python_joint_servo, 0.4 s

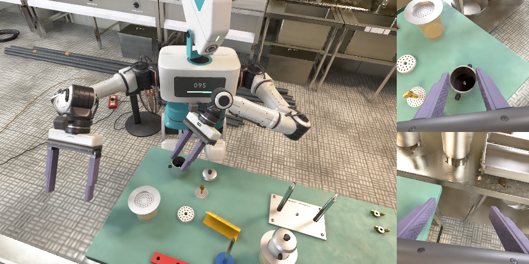R joints 80 57 -48 102 -121 98 45, 585 -378 120, 62 -16 -77, -25 -97 0, 104. L joints 84 20 -66 116 -110 81 37, 436 -81 60, 37 -53 -77, -82 -57 0, 51. Torso joints 193. Base. Camera 951 -73 699, -72 7 -69, 5 100 5
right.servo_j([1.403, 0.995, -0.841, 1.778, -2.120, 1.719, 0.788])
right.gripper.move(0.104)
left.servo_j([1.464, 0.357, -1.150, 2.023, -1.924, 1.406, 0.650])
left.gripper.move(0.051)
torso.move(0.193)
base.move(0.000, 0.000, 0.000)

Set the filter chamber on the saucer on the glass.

left.servo_j([1.481, 0.349, -1.138, 2.008, -1.904, 1.417, 0.644])
left.gripper.move(0.037)
